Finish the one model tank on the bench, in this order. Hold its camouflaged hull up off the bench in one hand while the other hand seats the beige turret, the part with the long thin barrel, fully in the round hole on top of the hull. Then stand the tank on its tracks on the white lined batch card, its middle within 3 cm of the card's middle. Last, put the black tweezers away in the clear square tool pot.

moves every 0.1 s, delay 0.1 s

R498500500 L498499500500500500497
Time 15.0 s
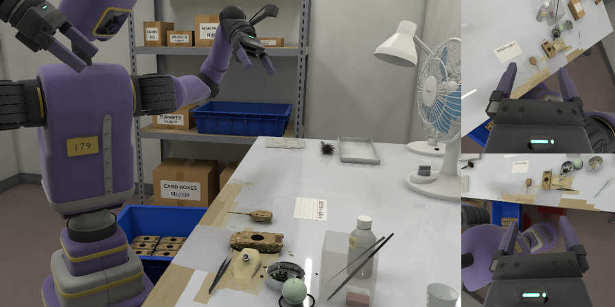C516 R444508413570568521505525403068e377518391 L518517487534564431425475439068e482532545

R503505502 L498506498501498501500
R510514504499501499496 L499517493503496502500
R519524506497502499500 L501528488506493503500
R525532507496503499500 L503537484508490504500
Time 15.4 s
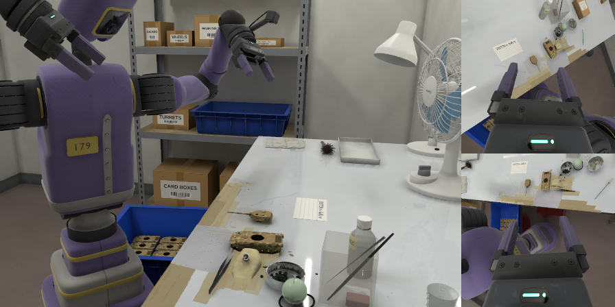C516 R449514414571568518503523403064e379521390 L519524483537569437429477433065e481532546

R528537508496503499500 L507542481509489505500
R529538509497503499500 L511543480510489506500
R529538509497503499500 L512542480510488506500
R529538509496503498500 L511542479509488505500
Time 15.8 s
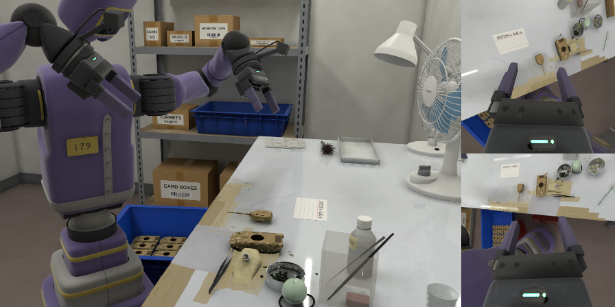C516 R463531418572568512499518402064e387527389 L524544474540580455444482419065e485528543

R529538509496503498500 L506543479508489505500
R530539509496503499496 L502543479508490505500
R530539508496503499500 L497543479508491504500
R529538508496503498500 L492544480508490504495
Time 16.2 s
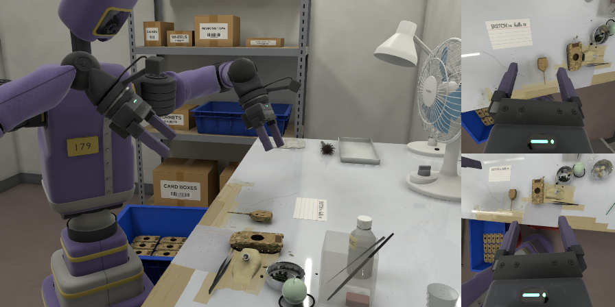C516 R477549421574567504495512401060e398536390 L525563465539588472458489410065e497525534

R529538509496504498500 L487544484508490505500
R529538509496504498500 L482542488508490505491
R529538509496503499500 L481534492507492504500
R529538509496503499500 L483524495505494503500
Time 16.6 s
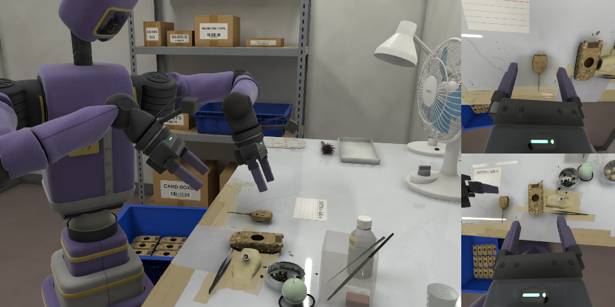C516 R493568425575566496490506401060e410546396 L518583459535593489473499404065e508531520

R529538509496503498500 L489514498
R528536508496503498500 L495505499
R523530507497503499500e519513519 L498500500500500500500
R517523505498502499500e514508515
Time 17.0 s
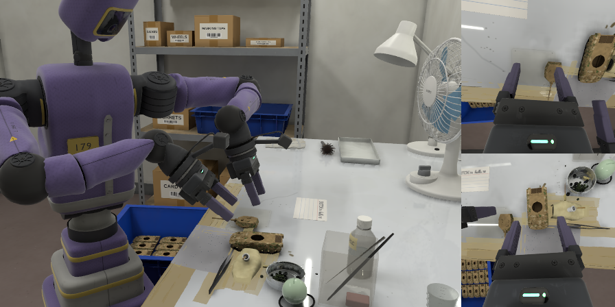C516 R504582428575565490486501401060e419554404 L517585458535593491475500403056e509533517

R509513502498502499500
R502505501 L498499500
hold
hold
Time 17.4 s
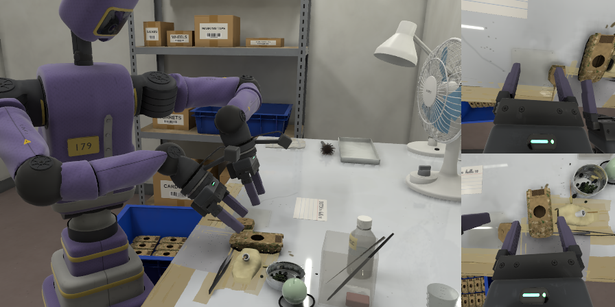C516 R506586429576564488484500401060e421555407 L516585458535593491475500403056e509532517

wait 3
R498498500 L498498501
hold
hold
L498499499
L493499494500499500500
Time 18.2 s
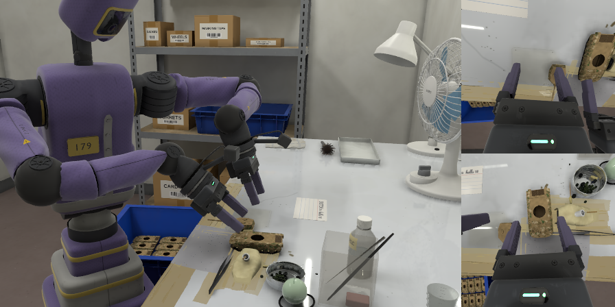C516 R506585428576564488484500401060e421555407 L516585458535593491475500403056e509532517

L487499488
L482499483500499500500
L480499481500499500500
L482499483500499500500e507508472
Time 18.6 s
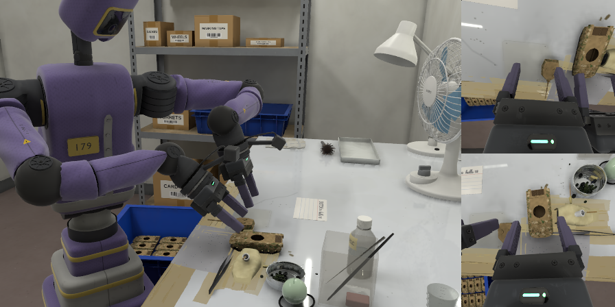C516 R506585428576564488484500401060e421555407 L510585452535593491477500403056e513537507

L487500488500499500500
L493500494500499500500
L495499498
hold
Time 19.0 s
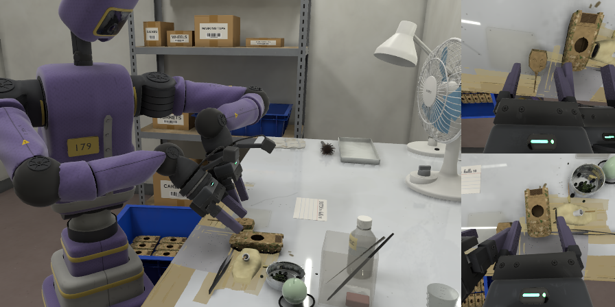C516 R506585428576564488484499401059e421555406 L507585448535593493479500402055e514538502

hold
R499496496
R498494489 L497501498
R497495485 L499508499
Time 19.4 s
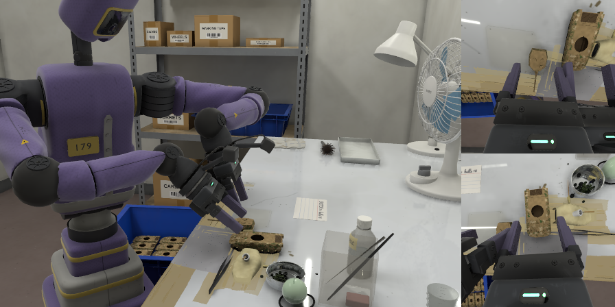C516 R506584426576564488485500401060e420554405 L506585448535593492479500402056e514538501

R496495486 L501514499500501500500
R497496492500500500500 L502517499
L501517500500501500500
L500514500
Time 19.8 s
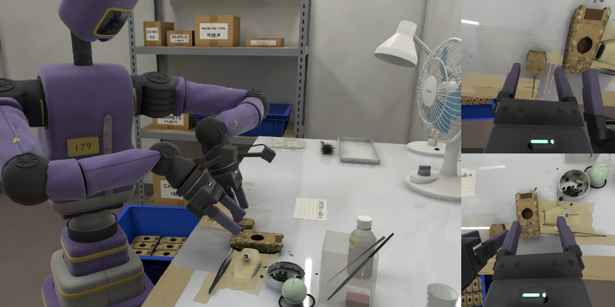C516 R505583422576564488485500401060e418553403 L507593447535593492477500403056e513541501

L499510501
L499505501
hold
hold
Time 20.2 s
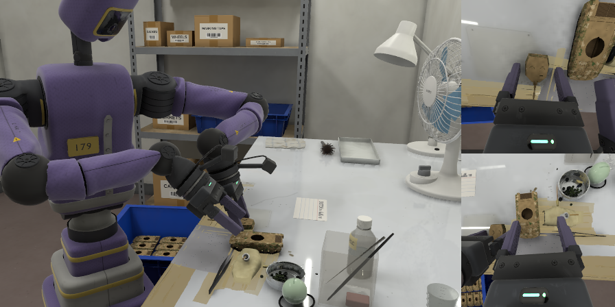C516 R505583422576564488485500401060e418553403 L507596447535593492477500403056e513542501

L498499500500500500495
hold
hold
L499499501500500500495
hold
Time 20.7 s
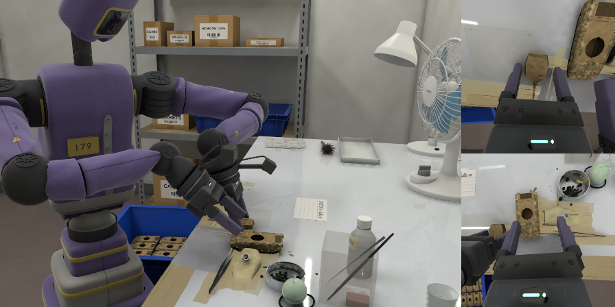C516 R505583422576564488485500401060e418553403 L507596447534594492477500403046e513542501

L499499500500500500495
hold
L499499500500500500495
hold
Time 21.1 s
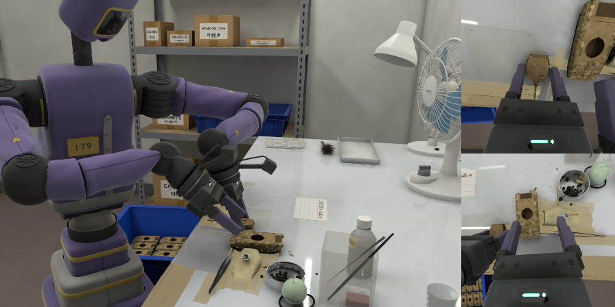C516 R505583422576564488485500401060e418553403 L507596447534594492477500403038e513542501

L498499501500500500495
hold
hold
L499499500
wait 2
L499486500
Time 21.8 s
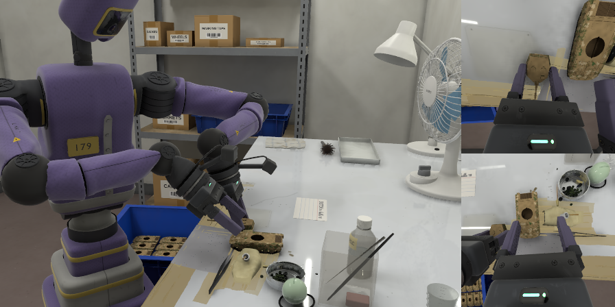C516 R505583422576564488485500401060e418553403 L507596447534594492477500403037e513542501

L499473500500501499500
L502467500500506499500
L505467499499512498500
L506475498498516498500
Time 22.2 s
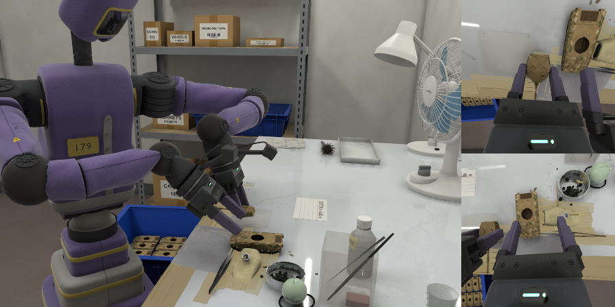C516 R505583422576564488485500401060e418553403 L508584447534593489471500404037e513537504

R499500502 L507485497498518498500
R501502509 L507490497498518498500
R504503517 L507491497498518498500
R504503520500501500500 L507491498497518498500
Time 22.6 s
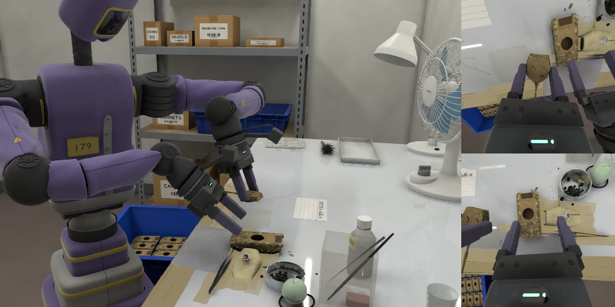C516 R506584425576564488485500401060e420554405 L512578445532592476443498418037e512534511

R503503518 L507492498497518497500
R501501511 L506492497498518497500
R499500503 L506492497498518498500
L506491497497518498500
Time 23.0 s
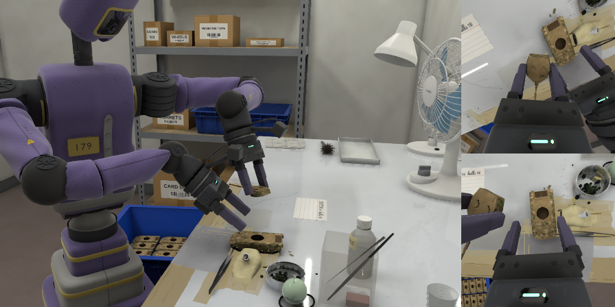C516 R508585430575564488484500401060e423556408 L515574444526590464422498437037e510531516

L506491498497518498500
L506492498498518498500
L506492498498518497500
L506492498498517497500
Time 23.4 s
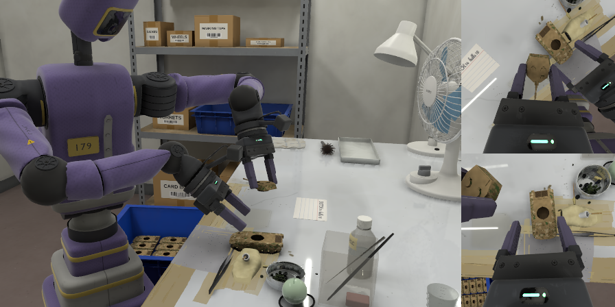C516 R508585430575564488484500401060e423556408 L518571443519588456409498458037e508530520

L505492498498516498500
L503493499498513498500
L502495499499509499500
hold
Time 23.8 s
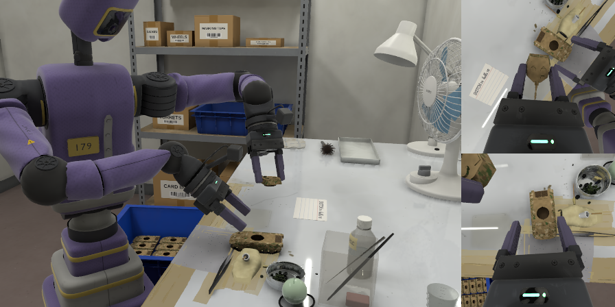C516 R508585430575564488484500401060e423556408 L521568442511586450402500480037e507529521

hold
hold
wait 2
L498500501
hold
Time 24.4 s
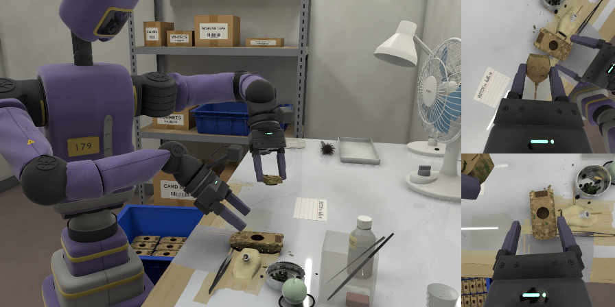C516 R508585430575564488484500401060e423556408 L521568442510586450402500480037e507529521

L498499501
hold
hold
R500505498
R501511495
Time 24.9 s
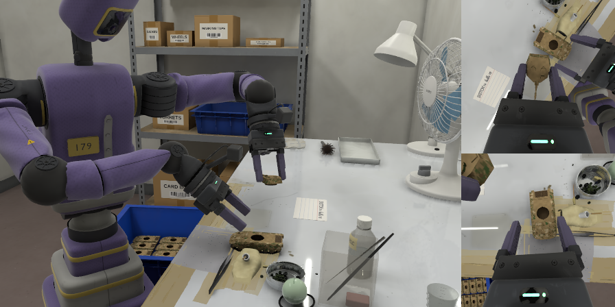C516 R508586430575564488484500401060e423556408 L521569442510586450402500480037e507529521

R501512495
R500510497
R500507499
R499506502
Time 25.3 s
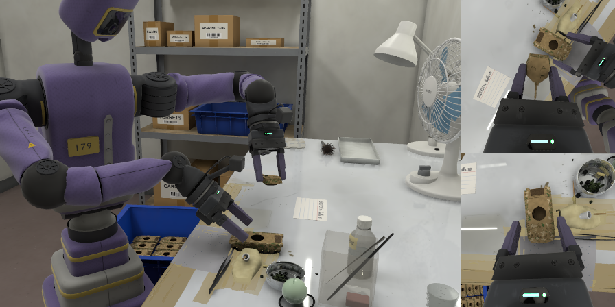C516 R509591428575564488484500401060e422558409 L521569442510586450402500480037e507529521

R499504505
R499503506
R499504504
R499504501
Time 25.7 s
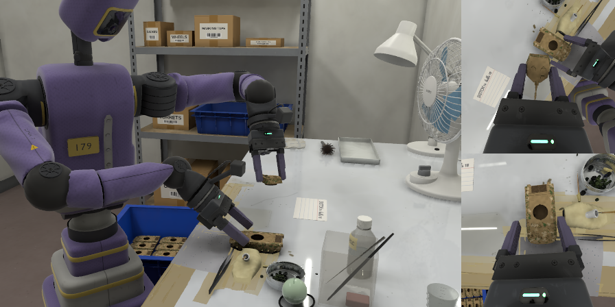C516 R509593430575564488484500401060e423560411 L521569442510586450402500480037e507529521

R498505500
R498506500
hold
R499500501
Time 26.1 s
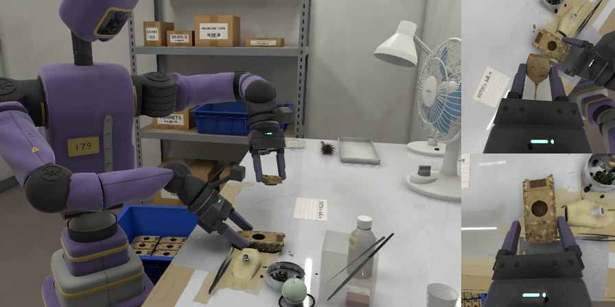C516 R509596430575564488484500401060e423561411 L521569442510586450402500480037e507529521

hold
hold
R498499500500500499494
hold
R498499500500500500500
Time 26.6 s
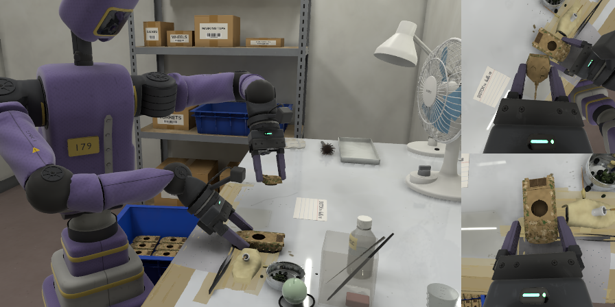C516 R509596430576564488484500401059e422561411 L521569442510586450402500480037e507529521

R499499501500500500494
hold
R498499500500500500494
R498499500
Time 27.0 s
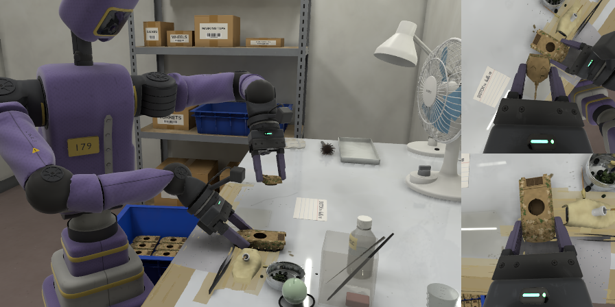C516 R509596430576564488484500401050e422561411 L521569442510586450402500480037e507529521

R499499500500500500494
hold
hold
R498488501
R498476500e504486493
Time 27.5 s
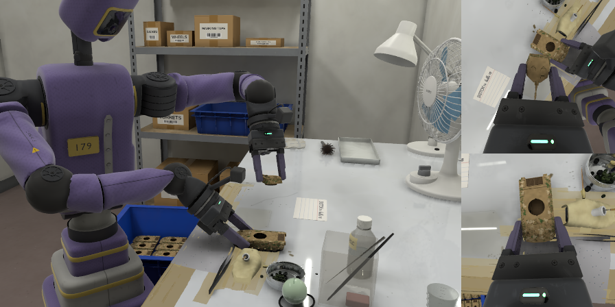C516 R509594430576564488484500401050e423560411 L521569442510586450402500480037e507529521

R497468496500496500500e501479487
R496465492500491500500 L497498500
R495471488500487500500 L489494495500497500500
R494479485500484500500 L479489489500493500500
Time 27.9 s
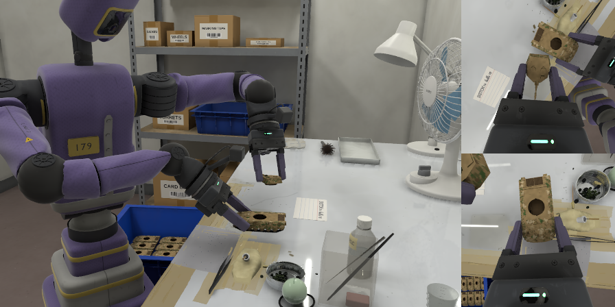C516 R508581426576565497496500400050e421551404 L519568441511586450402500478037e507529521

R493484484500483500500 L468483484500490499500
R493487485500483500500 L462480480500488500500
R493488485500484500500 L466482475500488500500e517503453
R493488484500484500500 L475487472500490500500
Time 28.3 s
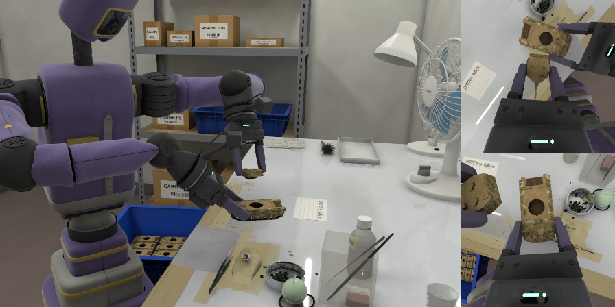C516 R505575419575565516521500402050e415543398 L505560432520586453407501462037e513531506

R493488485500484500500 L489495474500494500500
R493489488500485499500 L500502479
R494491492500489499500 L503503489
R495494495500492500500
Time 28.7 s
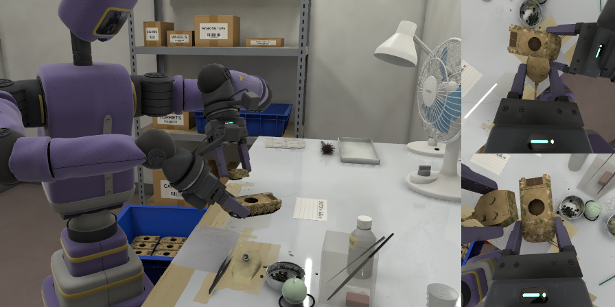C516 R503571413570564531540500408050e414542396 L503560423522586455410501457037e515532494

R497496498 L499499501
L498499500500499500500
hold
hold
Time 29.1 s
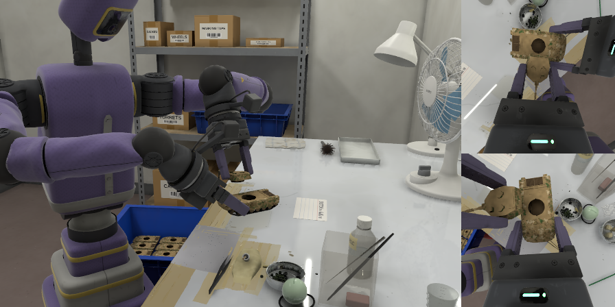C516 R503569412569564534545500411050e414542397 L503560423523586455410501456037e515532494

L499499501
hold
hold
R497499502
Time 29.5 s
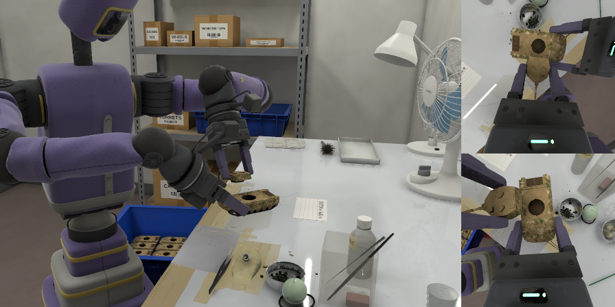C516 R503569412568564534545500411050e414542397 L503560423523586455410501456037e515532494

hold
hold
hold
L504501490
L509503480
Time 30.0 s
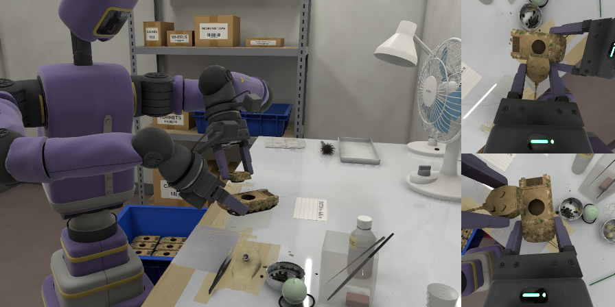C516 R503569413568564534545500410050e414542397 L504560421522586455410501456037e515532493

L510505479
L508506484
R498499501 L504505492
L500504498
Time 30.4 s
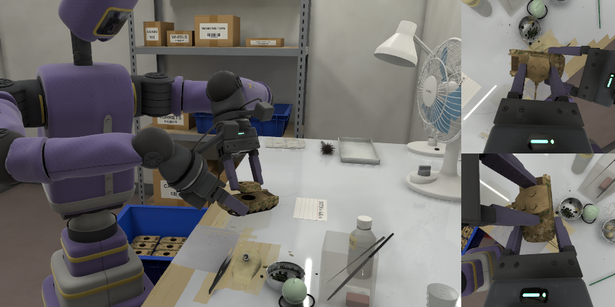C516 R503569412568564534545500411050e414542397 L508563414522586455410501456037e515534488

L498503500
L498503501
L498502501
L498501502
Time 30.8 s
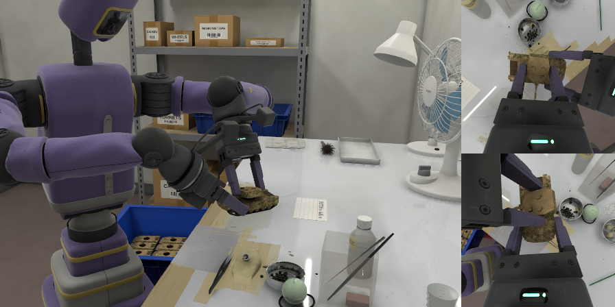C516 R503570412568564534545500411050e414542397 L508565414523586455410501456037e515535488

L497501503
L497501503
L497500503502500501500
L498500502503500502500
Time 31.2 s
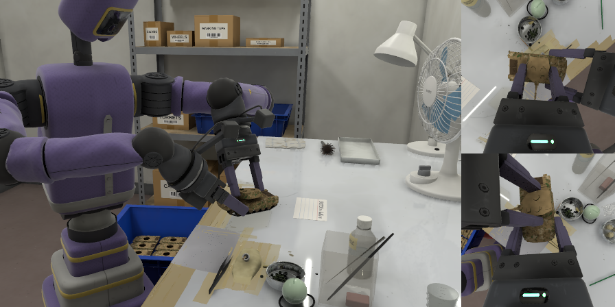C516 R503570413568565535545500411050e414542397 L508565415523586455410501456037e515535488

L498500501505500503500
L498500501507500503500
L498499501507500503500
L498499501507500504500
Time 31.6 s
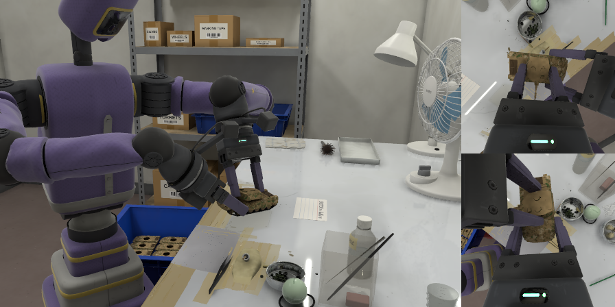C516 R503570413568564535545500411050e414542397 L508565415519590462410500456037e515534485

L498500501506500503500
L499500500504500502500
L499500500502501501500
L499500500501502500500
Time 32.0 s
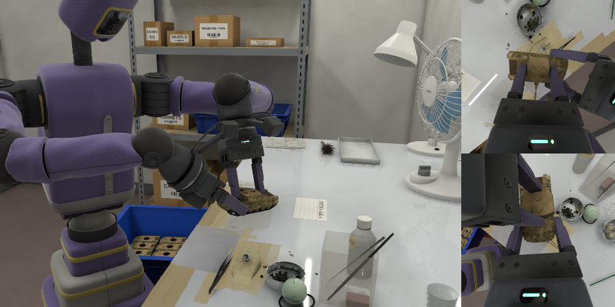C516 R503570413568564534545500411050e414542397 L508566414515594468410500457037e514534483

hold
L498500501
hold
hold
L498500500500503500500
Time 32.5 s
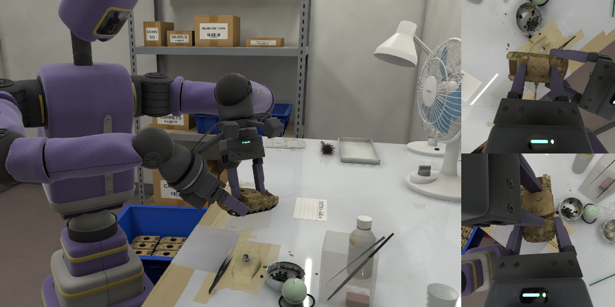C516 R503570413568564534545500411050e414542397 L508566414515594468409500458037e514534482

L498500500500506500500
L498500501500510500500
L498500501500513500500
L498499501500514500500
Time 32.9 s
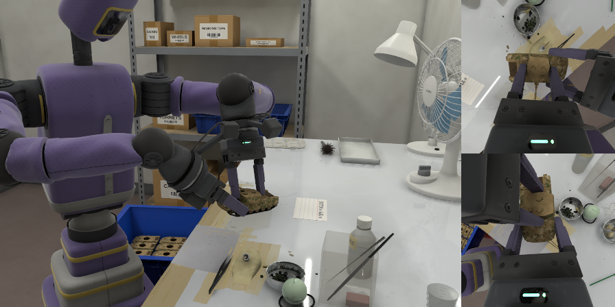C516 R503570413568565534544500410050e414542397 L508566414511594467405500468037e515534484

L498499501500515500500
L498499500500514499500
L498498500500511499500
L498497500
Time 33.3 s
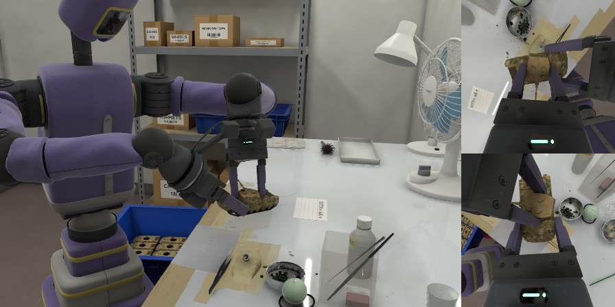C516 R503570412569564534544500410050e414542396 L508566414504594465401500488037e515534485

L498496501
hold
hold
hold
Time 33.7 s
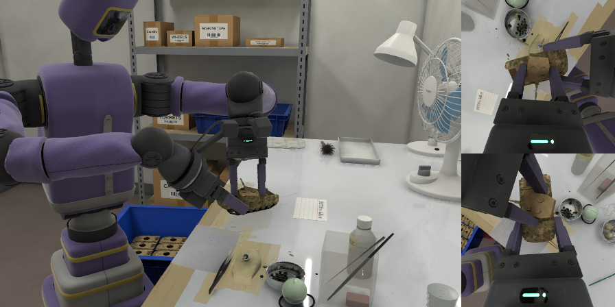C516 R503569412569564534545500411050e413542396 L508565414503594465400500491037e515534485

L499499500
R498501501500500500514 L499500500
L499500501
hold
L498499501
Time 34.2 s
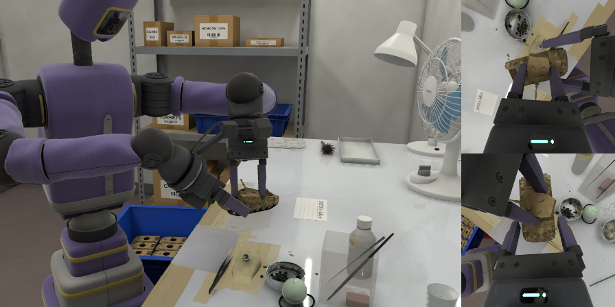C516 R503570413569564535545500411064e413542396 L508566414503594465400500491037e515534485

R497498500
R491492497
R483485493499500501496
R474483488499503504500
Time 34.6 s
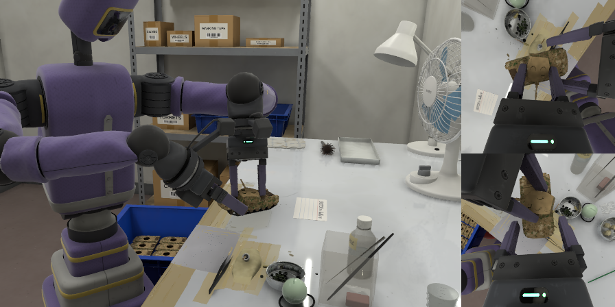C516 R498565410568565533544500410060e410540395 L508566414503594465400500491037e515534485

R470485484498506507500 L500500502
R472491484497509510500 L505502511500496500500
R476498486497511512500 L513504521500492500500
R478501487497511513500 L520507531500488500500
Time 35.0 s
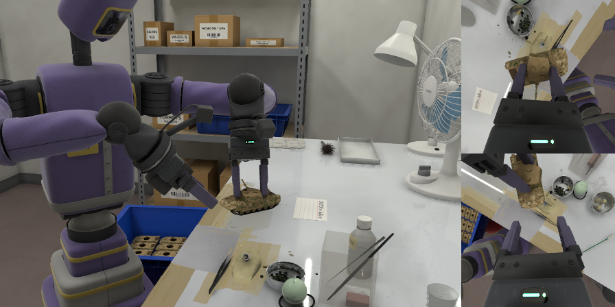C516 R486563403561576521530502405060e402533391 L512567420506594465402500483037e515535490

R479501487497511513500 L525509538500484500500
R478501487497511512500 L527510541500482500500
R478501487497511512500e497484500 L527510542501482500500
R479501487496511512500e497487500 L527510542501482500500
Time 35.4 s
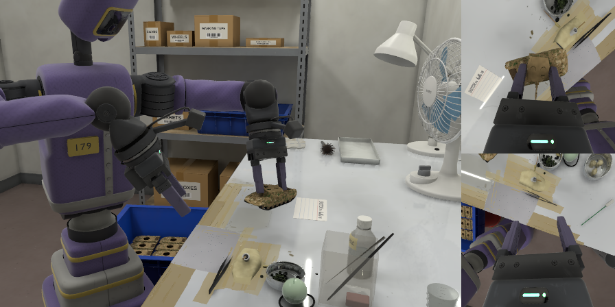C516 R478563397548587508514502401060e399527390 L525572438515594468410499457037e513533508

R480501489497510511500e501490501 L527510542500483500500
R484501491498507509500e501493501 L528510542500483500500
R489500494498505506500e502496501 L528510543500482499500
R494500497499503503500 L527511543501482499500
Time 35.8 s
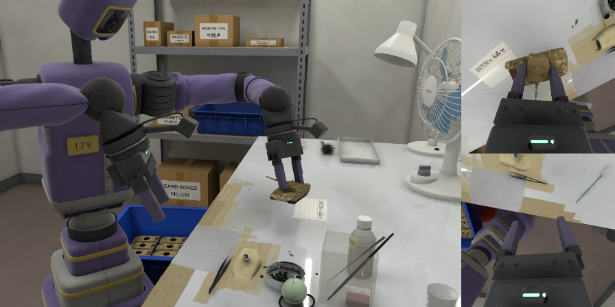C516 R472564394539592502504500400060e397524390 L536577455522593472422499437037e507529521

R497499500 L527510542500482500500
L525514540500483500500
L522518535501486499500e496502506
L512522521501492499500
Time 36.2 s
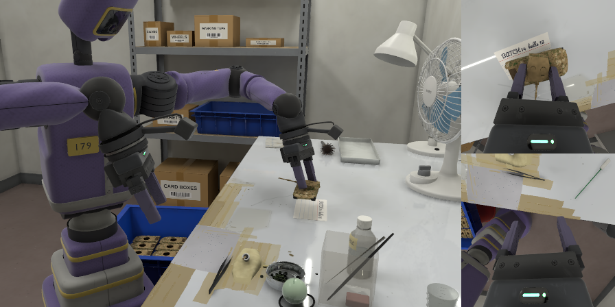C516 R472564394538592501503500400060e397524390 L549585473528594479442499419037e503527528

L503524507500497500500
L499518500
L499510500
L498505500
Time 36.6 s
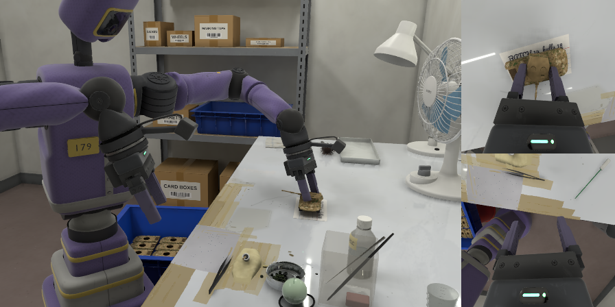C516 R472564394538592501503500400060e397524390 L550592474529593479443499418037e504529526

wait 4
L498501500
hold
R499499500
hold
hold
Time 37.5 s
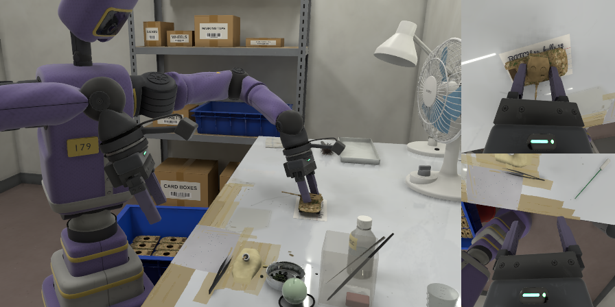C516 R472564394538592501503500400060e398524390 L549592474529593479443499418037e504529526

L498501500500500500517
hold
hold
hold
L498500500
